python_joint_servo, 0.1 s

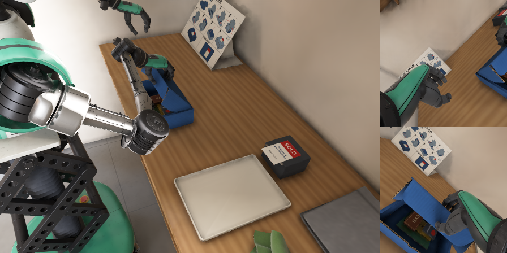R joints 57 20 -72 110 10 -90 71, 485 44 929, 21 1 -98, 98 6 21, 39, tips 15 20 125, 21 75 125, 4 73 125, -13 71 122, -27 72 109. L joints 38 79 -34 113 75 -42 8, 529 302 1005, 24 -9 -97, -89 38 -25, 30, tips 15 -25 125, 21 -69 125, 4 -70 125, -13 -70 122, -28 -72 109. Torso joints 279. Base. Camera 54 -791 1573, 42 59 -69, 84 -54 5
right.servo_j([1.003, 0.341, -1.260, 1.921, 0.169, -1.573, 1.241])
right.gripper.move(0.039)
right.move_thumb(0.015, 0.020, 0.125)
right.move_index(0.021, 0.075, 0.125)
right.move_middle(0.004, 0.073, 0.125)
right.move_ring(-0.013, 0.071, 0.122)
right.move_little(-0.027, 0.072, 0.109)
left.servo_j([0.667, 1.384, -0.594, 1.971, 1.304, -0.729, 0.144])
left.gripper.move(0.030)
left.move_thumb(0.015, -0.025, 0.125)
left.move_index(0.021, -0.069, 0.125)
left.move_middle(0.004, -0.070, 0.125)
left.move_ring(-0.013, -0.070, 0.122)
left.move_little(-0.028, -0.072, 0.109)
torso.move(0.279)
base.move(0.000, 0.000, 0.000)

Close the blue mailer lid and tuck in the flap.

right.servo_j([0.936, 0.373, -1.357, 1.960, -0.026, -1.527, 1.338])
right.gripper.move(0.010)
right.move_thumb(0.016, 0.045, 0.119)
right.move_index(0.020, 0.062, 0.123)
right.move_middle(0.004, 0.067, 0.124)
right.move_ring(-0.013, 0.068, 0.121)
right.move_little(-0.027, 0.068, 0.109)
left.servo_j([0.670, 1.379, -0.594, 1.968, 1.303, -0.734, 0.142])
left.move_thumb(0.015, -0.024, 0.125)
